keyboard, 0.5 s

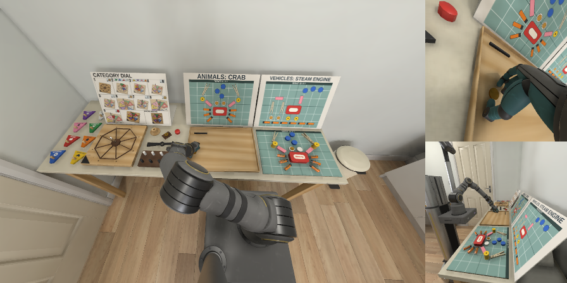R -100 698 393, 0 100 1, 51 -1 86, 19, tips 13 18 91, 14 61 91, 5 37 62. Base. Camera 700, 0 83 56, 100 0 0

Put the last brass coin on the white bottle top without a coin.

> x10 thumb 0 4 0 index 1 -8 0
